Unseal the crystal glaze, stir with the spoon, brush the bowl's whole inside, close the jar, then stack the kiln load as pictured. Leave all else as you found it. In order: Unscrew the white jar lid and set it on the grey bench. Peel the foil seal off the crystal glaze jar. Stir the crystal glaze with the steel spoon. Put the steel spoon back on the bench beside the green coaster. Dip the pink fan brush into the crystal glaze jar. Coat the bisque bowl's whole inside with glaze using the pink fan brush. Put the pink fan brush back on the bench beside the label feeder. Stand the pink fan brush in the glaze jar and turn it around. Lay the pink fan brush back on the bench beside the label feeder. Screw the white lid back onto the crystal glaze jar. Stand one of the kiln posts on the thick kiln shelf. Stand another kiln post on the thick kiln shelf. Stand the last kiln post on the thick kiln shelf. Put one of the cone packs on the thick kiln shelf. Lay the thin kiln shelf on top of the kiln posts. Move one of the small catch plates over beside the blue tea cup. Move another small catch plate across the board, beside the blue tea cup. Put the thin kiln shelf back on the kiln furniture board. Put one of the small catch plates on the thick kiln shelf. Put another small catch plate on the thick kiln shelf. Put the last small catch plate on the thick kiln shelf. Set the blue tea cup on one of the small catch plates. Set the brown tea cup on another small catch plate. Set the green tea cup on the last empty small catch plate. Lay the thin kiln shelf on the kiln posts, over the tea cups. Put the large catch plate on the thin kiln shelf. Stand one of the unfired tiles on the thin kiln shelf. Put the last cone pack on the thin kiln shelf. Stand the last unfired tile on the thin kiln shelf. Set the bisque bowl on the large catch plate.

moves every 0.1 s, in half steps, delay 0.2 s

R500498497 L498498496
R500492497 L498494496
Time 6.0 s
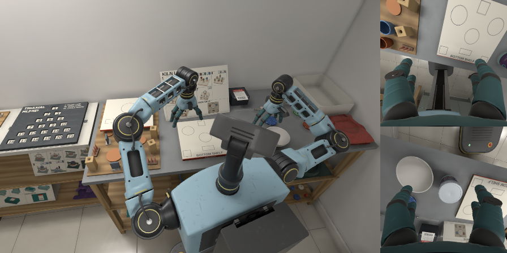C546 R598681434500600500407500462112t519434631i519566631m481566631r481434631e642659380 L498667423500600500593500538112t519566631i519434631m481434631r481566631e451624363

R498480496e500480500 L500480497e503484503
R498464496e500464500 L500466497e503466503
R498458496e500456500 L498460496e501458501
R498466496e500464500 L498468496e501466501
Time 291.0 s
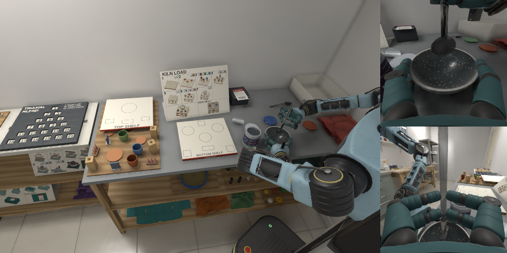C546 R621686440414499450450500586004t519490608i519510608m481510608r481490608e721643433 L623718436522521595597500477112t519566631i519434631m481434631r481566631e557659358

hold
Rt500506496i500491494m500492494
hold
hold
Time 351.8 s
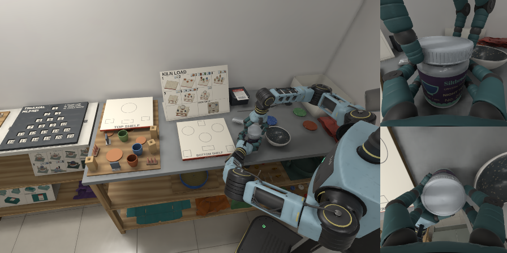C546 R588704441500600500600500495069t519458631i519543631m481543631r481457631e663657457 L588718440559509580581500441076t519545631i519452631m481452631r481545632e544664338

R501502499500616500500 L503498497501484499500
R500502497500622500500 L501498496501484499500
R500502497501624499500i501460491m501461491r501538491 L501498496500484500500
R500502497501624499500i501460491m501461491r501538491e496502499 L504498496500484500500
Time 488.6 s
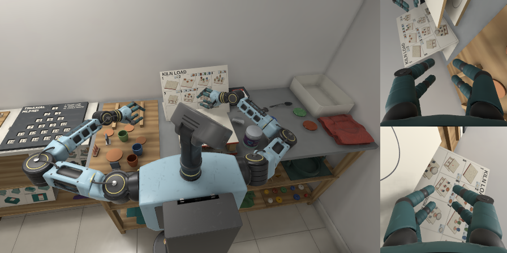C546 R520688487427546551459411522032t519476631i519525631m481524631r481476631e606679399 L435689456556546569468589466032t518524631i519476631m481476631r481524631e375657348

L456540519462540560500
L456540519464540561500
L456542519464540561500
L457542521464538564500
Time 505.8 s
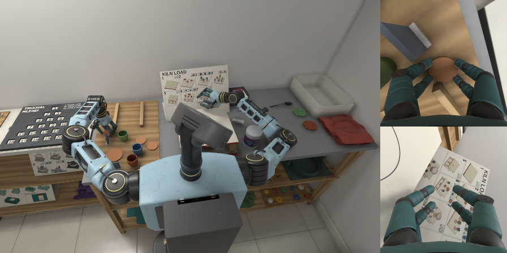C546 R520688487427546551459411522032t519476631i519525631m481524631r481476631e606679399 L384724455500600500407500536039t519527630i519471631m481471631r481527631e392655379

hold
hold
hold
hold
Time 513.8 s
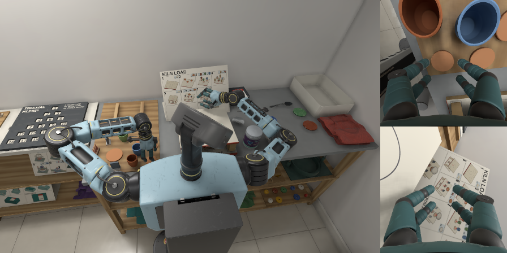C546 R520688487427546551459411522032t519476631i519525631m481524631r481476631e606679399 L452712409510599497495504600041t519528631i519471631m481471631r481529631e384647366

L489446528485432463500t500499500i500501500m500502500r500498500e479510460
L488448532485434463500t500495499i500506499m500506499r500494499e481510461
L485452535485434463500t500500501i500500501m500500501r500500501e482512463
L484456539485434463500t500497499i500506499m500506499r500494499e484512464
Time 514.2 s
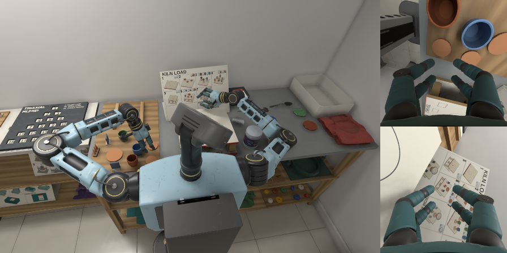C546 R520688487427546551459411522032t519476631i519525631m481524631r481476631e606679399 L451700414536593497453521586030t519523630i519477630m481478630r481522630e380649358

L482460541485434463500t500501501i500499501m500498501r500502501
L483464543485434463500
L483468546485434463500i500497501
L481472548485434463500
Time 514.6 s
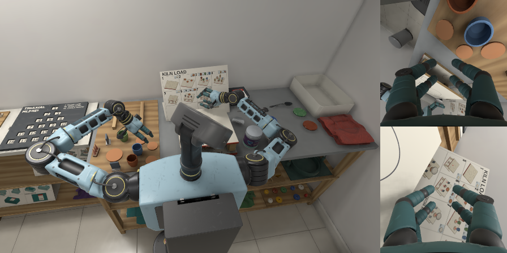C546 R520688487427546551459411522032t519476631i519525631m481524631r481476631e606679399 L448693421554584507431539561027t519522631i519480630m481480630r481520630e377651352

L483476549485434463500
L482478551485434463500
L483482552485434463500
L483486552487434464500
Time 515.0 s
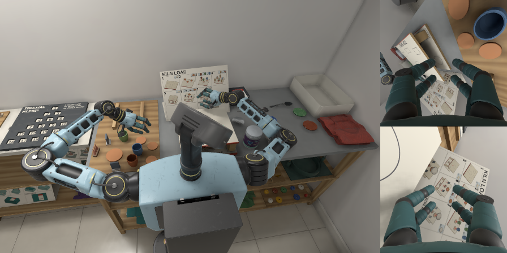C546 R520688487427546551459411522032t519476631i519525631m481524631r481476631e606679399 L445688432567569527426564521030t519524631i519477631m481477631r481523631e376654348

L485490553487434464500
L485494553487434464500
L483498555487434464500
L482504559485436465500e503492511
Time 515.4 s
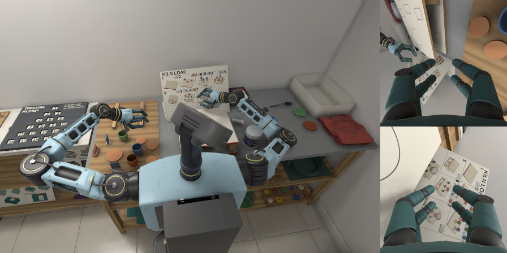C546 R520688487427546551459411522032t519476631i519525631m481524631r481476631e606679399 L442685441566559546438578489030t519524631i519477631m481477631r481523631e375655346

L483510560488442468500e505484518
L488510543493462481500
L495506520498482490500
hold
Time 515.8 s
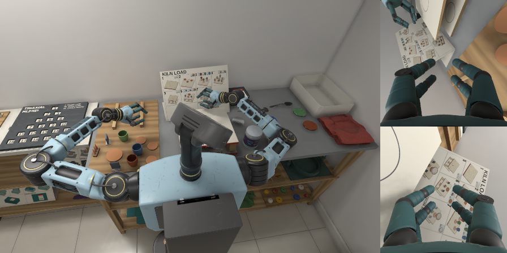C546 R520688487427546551459411522032t519476631i519525631m481524631r481476631e605679399 L439686453557551565465586463030t519523631i519477631m481477631r481523631e376654348

hold
hold
hold
L501498499
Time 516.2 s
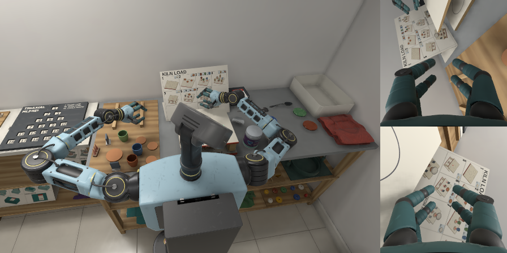C546 R520688487427546551459411522032t519476631i519525631m481524631r481476631e606679399 L438687454555550567469587461030t519523631i519477631m481477631r481523631e376654348

hold
hold
hold
B499497500
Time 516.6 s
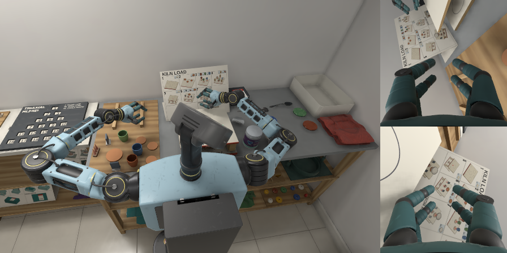C546 R520688487427546551459411522032t519476631i519525631m481524631r481476631e606679399 L438687455555550567469587461030t519523631i519477631m481477631r481523631e376654348

L501498499 B494489500
B486476500
B479463499
L515492492500500503500 B475455499
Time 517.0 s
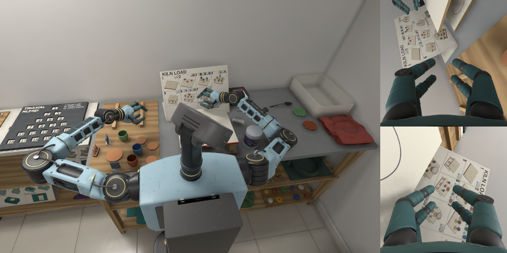C546 R522688486428547551458412522032t519476631i519525631m481524631r481476631e611679397 L440687454556549567469587461030t519523631i519477631m481477631r481523631e381653346

B473451499
B473451500
B476455500
B480463499
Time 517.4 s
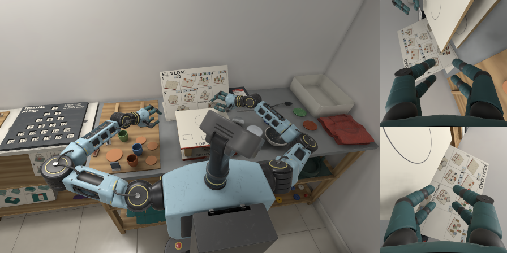C546 R548688476427546551459411522032t519476631i519525631m481524631r481476631e633679389 L467686444555550567468587461030t519523631i519477631m481477631r481523631e403653338

B486475499
B493488500
hold
hold
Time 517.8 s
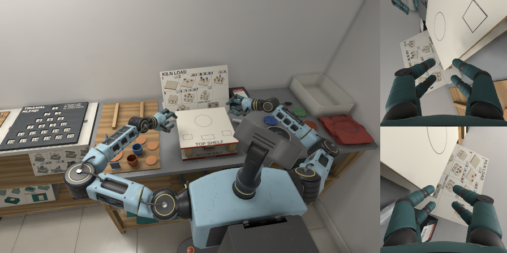C546 R562688472427546551460411522032t519476631i519525631m481524631r481476631e646679384 L480686440555550567468586461030t519523631i519477631m481477631r481523631e416653334

hold
hold
hold
hold
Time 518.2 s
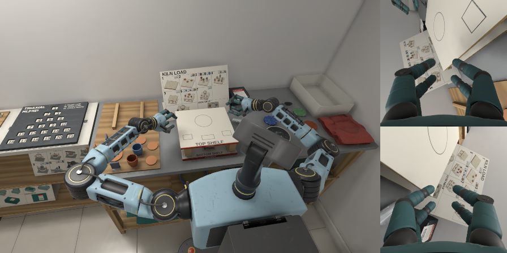C546 R560688472428546551459412522032t519476631i519525631m481524631r481476631e646679384 L478687440555550567468587461030t519523631i519477631m481477631r481523631e416653334

L499500499
hold
hold
hold
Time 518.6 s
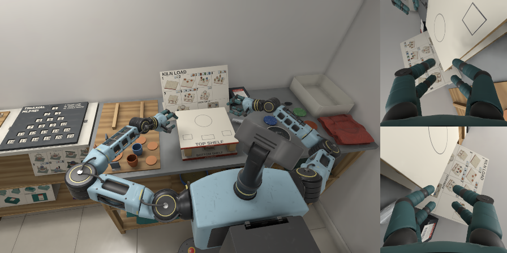C546 R560688472428546551459411522032t519476631i519525631m481524631r481476631e646679384 L479687440555550567468587461030t519523631i519477631m481477631r481523631e416653334

hold
hold
hold
hold
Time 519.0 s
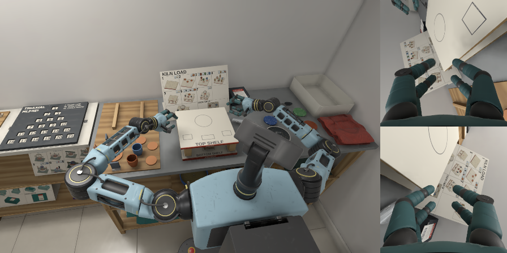C546 R560688472428546551459411522032t519476631i519525631m481524631r481476631e646679384 L479687440555550567468587461030t519523631i519477631m481477631r481523631e416653334

hold
hold
hold
hold
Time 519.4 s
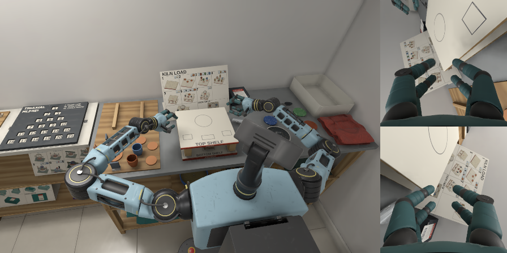C546 R560688472428546551459411522032t519476631i519525631m481524631r481476631e646679384 L479687440555550567468587461030t519523631i519477631m481477631r481523631e416653334

hold
R515524495493500499500 L503528497
R529550491489498498500 L505558497
R528570493489498498500 L505576497
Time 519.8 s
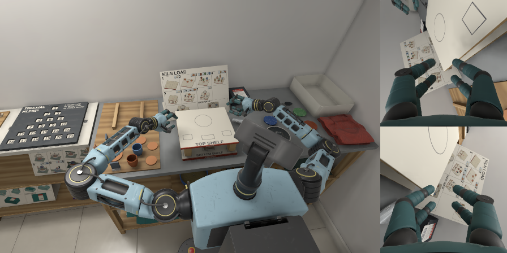C546 R561689472428547551459412523032t519476631i519525631m481524631r481476631e646679384 L479688440555550567468587461030t519523631i519477631m481477631r481523631e416654334

R515572492 L506576500
R495562485497500500500 L512564505
R479548476 L522550512
R467526465 L535528521
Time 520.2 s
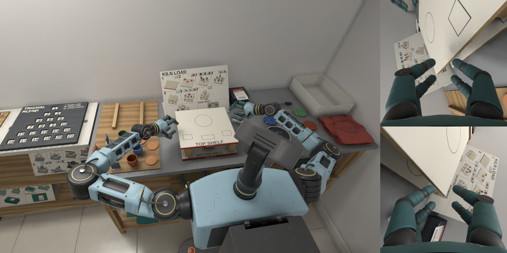C546 R564701471428550547458413527032t519476631i519525631m481524631r481476631e647682381 L480700440555550567468587461030t519523631i519477631m481477631r481523631e416656337

R459512458 L544512529
R462502453 L548502530
R466498448 L547498529e531456555
R478498443 L532498518e526466542
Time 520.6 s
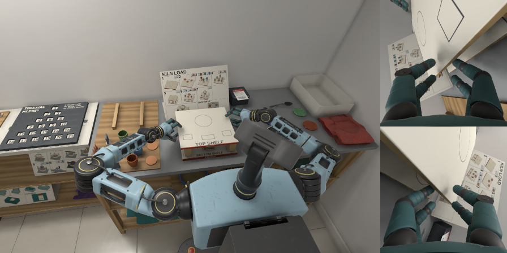C546 R558705465428550548458413527032t519476631i519525631m481524631r481476631e648683380 L486705445555550566468587461030t519523631i519477631m481477631r481523631e420654346

R487498443 L515496508501498501500e515476522
R494498459 Le503492505
hold
L500500497
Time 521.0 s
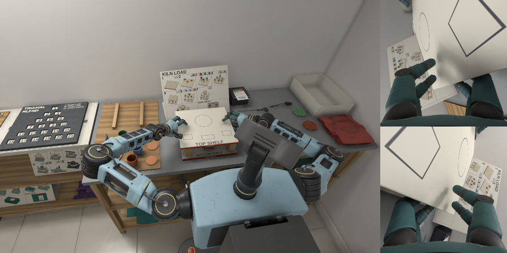C546 R554705454428550548458413527032t519476631i519525631m481524631r481476631e651682377 L491705448555550567468587462030t519524631i519477631m481477631r481523631e423649351

Lt500499500
hold
hold
hold
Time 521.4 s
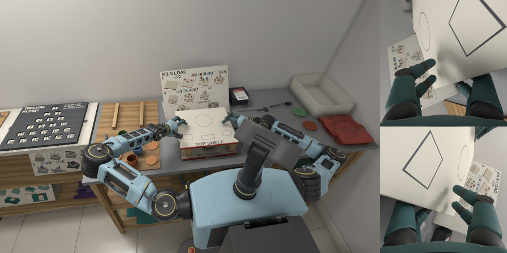C546 R554705454428550547458413527032t519476631i519525631m481524631r481476631e651682377 L491705448555550567468587461029t519523631i519477631m481477631r481523631e423649351

hold
hold
Lt500501500
hold
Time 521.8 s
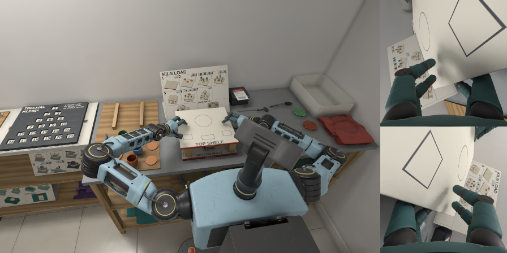C546 R554705454428550547458413527032t519476631i519525631m481524631r481476631e651682377 L491705448555550567468587461029t519523631i519477631m481477631r481523631e423649351

hold
Rt500505500i500496500m500496500r500506499 Lt500495500i500505500m500505500r500495500
hold
Ri500496500m500496500r500506500 Lt500497500m500505500r500495500
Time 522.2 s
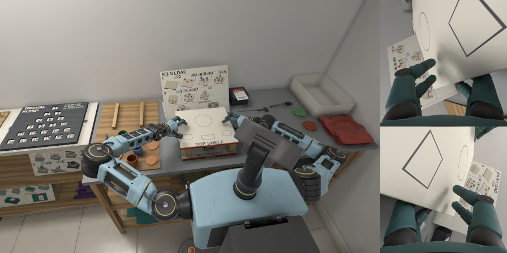C546 R554705454428550547458413527031t519477631i519524631m481524631r481476631e651682377 L491705448555550567468587461029t519523631i519478631m481478631r481522631e423649351

Rt500499500i500496500m500496500r500505500 Lt500502500i500505500m500505500r500495500
Ri500496500m500496500r500504500 Li500505500m500505500r500495500
Rt500498500i500496500m500496500r500505500 Lm500505500r500499500
Ri500496500m500496500r500499500 Li500505500m500505500
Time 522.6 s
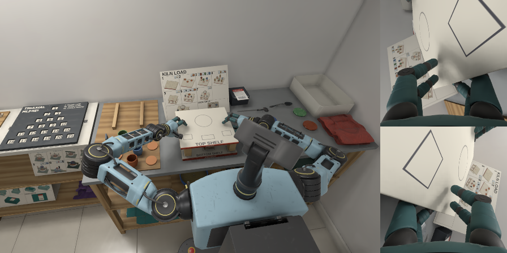C546 R554705454428550547458413527024t519479631i519519631m481519631r481482631e651682377 L491705448555550567468587462022t519522631i519484631m481484631r481518631e423649351

Ri500496500m500496500r500499500 Li500505500m500505500r500500499
Ri500496500m500496500 Lm500505500
Ri500496500m500496500 Li500505500m500505500
Ri500496500m500496500 Lt500498499i500501499m500502499r500498499
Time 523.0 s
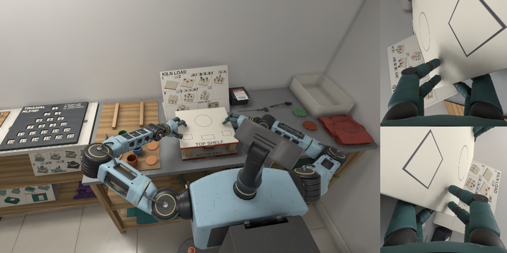C546 R554705454428550547458413527021t519478631i519515631m481515631r481482631e651682377 L491705448555550567468587462018t519523631i519488631m481488631r481518631e423649351

Ri500496500m500496500 Lt500489497i500514494m500514493r500483494
Ri500501500m500501500r500501500 Lt500481492i500525485m500526484r500471486
Rt500507498i500491496m500491496r500512496 Lt500478490i500531479m500532478r500465480
Rt500514495i500482491m500482491r500521491 Lt500482492
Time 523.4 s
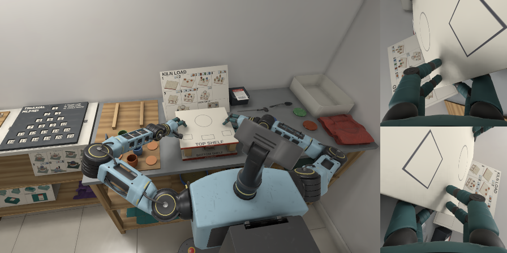C546 R554705454428550547458413527017t519478631i519511631m481511631r481482631e651682377 L491705448555550567468587462011t519518630i519491630m481491631r481517631e423649351

Rt500516494i500477488m500477488r500525488
R500496497r500525488 L500496497i500529481m500530480
R500488497m500479488 L500488497
R501478496i500479488m500479488r500526487 L500478497
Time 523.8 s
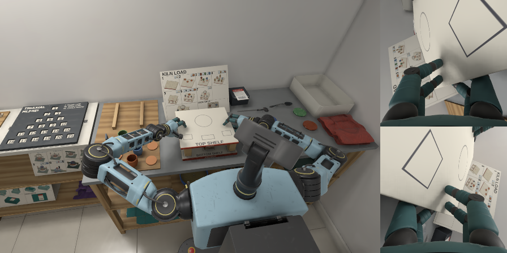C546 R554705454427550547458413527009t519483629i519509629m481509629r481484631e651682377 L491705448555549567469587462008t519517629i519492629m481492630r481516631e423649351

R501466496t500513495i500478487m500477487r500528486 L500466497
R501456496t500515494i500475485m500476486r500531482 L500456494
R503446494t500517492i500474483m500477485r500535478 L500446494m500526482
R503440494m500478486r500536478 L500440492
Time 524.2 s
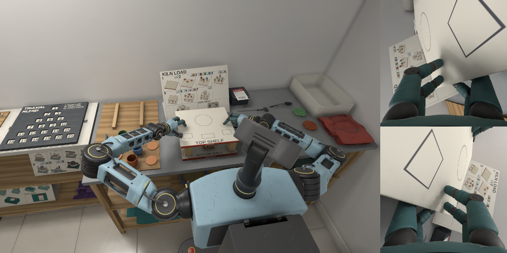C546 R554703454427550547459413528008t519483629i519507629m481505628r481483631e651681377 L491703449555549567469587462007t519517629i519493629m481495629r481517631e422648349

R503454494r500534479 L500452494
L500474494
Lm500525484
R503494497
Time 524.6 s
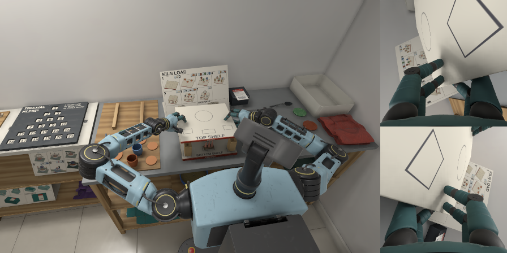C546 R554694454427549547459413528007t519483629i519507629m481505628r481483631e651679378 L491694448555549567469587461007t519517629i519493629m481495629r481517631e422646348

hold
hold
hold
hold
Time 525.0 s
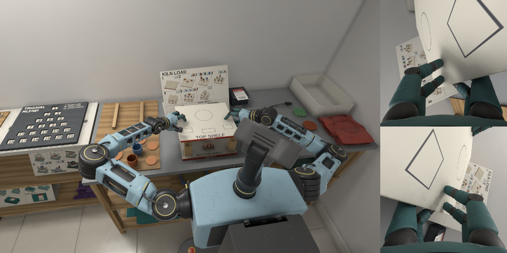C546 R554694454427549547459413528007t519483629i519507629m481505628r481483631e651679378 L491694448555549567469587461007t519517629i519493629m481495629r481517631e422646348

R503494494
hold
Rt500517493i500475484m500479487r500535478
Lr500465478
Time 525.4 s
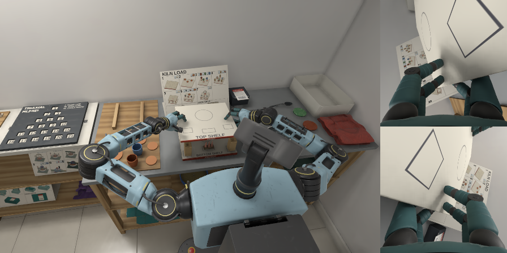C546 R554694454427549547459413528007t519483629i519507629m481505628r481483631e651679378 L491694448555549567469587462007t519517629i519493629m481495629r481517631e422646348

hold
hold
hold
hold
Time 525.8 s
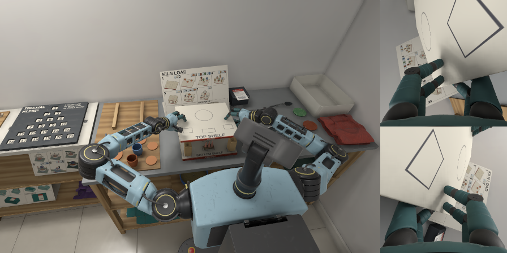C546 R554694454427549547459413528007t519483629i519507629m481505628r481483631e651679378 L491694448555549567469587462007t519517629i519493629m481495629r481517631e422647348

hold
Lt500483493m500524485
hold
Rm500480488r500535477
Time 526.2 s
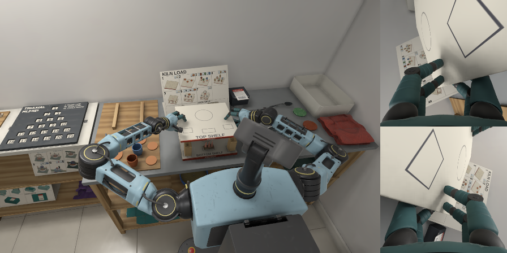C546 R554694454427549547459413528007t519483629i519507629m481505628r481483631e651679378 L491694448555549567469587462007t519517629i519493629m481495629r481517631e422647348

B500502500
B501508500
B503517499
B505526499
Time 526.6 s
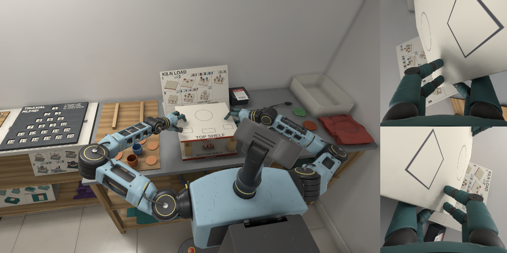C546 R554694454427549547459413528007t519483629i519507629m481505628r481483631e650679378 L491694448555549567469587462007t519517629i519493629m481495629r481517631e420647348

B506534499
B506542499
Lm500524486r500464477 B507549499
B509554499
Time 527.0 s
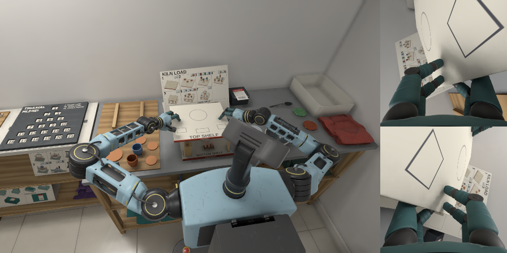C546 R542694455427549548459413528007t519483629i519507629m481505628r481483631e635679378 L479694449555549567469587462007t519517629i519493629m481495629r481517631e406647348

B510559499
Rm500481489r500536476 B511563498
B511566498
B511567498
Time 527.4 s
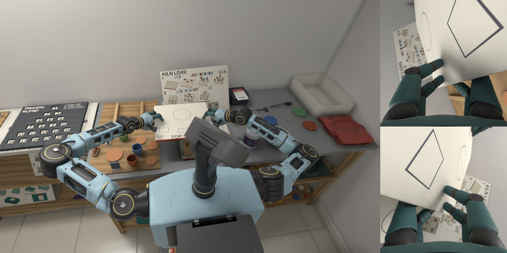C546 R514694455427549548459413528007t519483629i519507629m481505628r481483631e610679377 L451694449556549567469587462007t519517629i519493629m481495629r481517631e380647349

B511567498
B511566498
B510564498
B510561499
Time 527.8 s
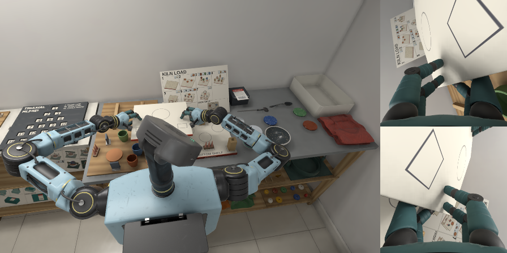C546 R485694455428549548460413528007t519483629i519507629m481505628r481483631e581679377 L422694450556549567469587462007t519517629i519493629m481495629r481517631e351647351

B509556499
Lt499484494i500527482m500523486r500464476 B508550499
B507544499
B506536499
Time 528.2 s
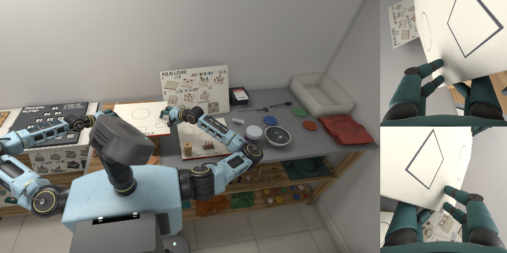C546 R459694456428550549459413528007t519483629i519507629m481505628r481483631e556679378 L396694451557549566469587462007t519517629i519493629m481495629r481517631e326647352

B505528499
Ri500475485m500481490r500537475 B503520499
B502511499
hold
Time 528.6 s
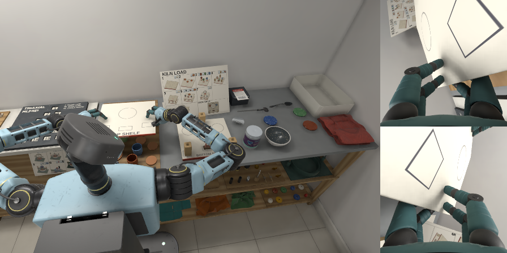C546 R447694456428549549460413528007t519483629i519507629m481505628r481483631e543679378 L384694452557549566469587462007t518517629i519493629m481495629r481517631e313646352

hold
Lr500463475
hold
hold
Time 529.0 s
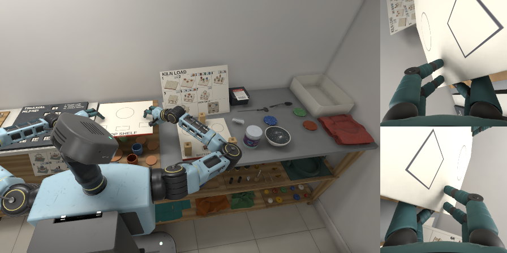C546 R447694456428549549460413529007t519483629i519507629m481505628r481483631e542679378 L384694452557549566468587462007t518517629i519493629m481495629r481517631e312647353

R500494494500500500500 L498494493500500500500
hold
hold
hold
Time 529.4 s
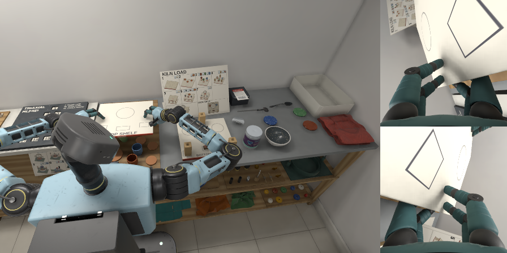C546 R447694456428549549461413529007t519483629i519507629m481505628r481483631e542679377 L383694452557549566469587462007t518517629i519494629m481495629r481517631e312647352

Rm501482490r500537474
R500494494501500496500
hold
hold
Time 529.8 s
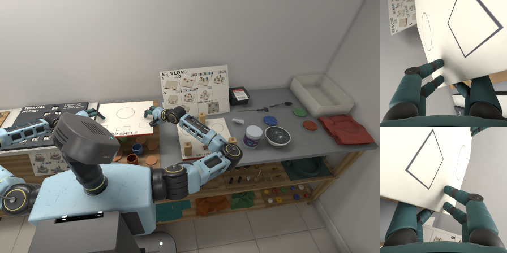C546 R447694456428549549461413529007t519483629i519507629m481505628r481483631e542679377 L384694452557549566469587462007t518517629i519494629m481495629r481517631e312647352

L501494496499500504500
R501494501 L500494500
R495500530 L493498532502500504500i500526484m500522487r500463474
R487504566503500497500 L485504565503500503500
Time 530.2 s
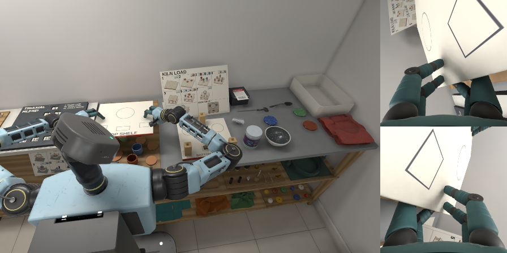C546 R447694456428549549460413529007t519483629i519507629m481505628r481483631e542679378 L384694452557549566469587462007t518517629i519494629m481495629r481517631e312647353

R481510590504500498500 L481510590504500504500
R480512597505500497500 L480512597
R480510595507500498500 L480510595504500504500
R482508592 L480508592506500503500
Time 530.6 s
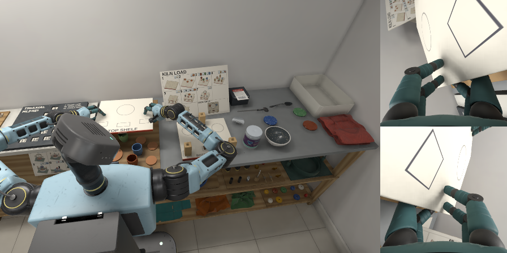C546 R444696469428548550461412527007t519483629i519507629m481505628r481483631e533683386 L381696464557548567468587463007t518517629i519494629m481495629r481517631e316654362

R482508589507502498500t499516493i501476485m501483491 L481508590506500503500
R482516586 L482516589506500503500
R487532566 L487532569
R492550541503500497500 L491550543
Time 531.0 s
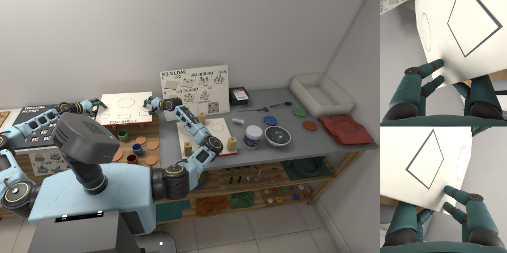C546 R441699487427546551461411525007t519483629i519507629m481505628r481483631e519686395 L377699483557547568468588466007t518517630i519494629m481495629r481517631e325664373

R497560516 L497560516
R500562500e474522499 L500562500502498504500
R503554494e482518500 L501556493
R503544494e483514498 L501544493
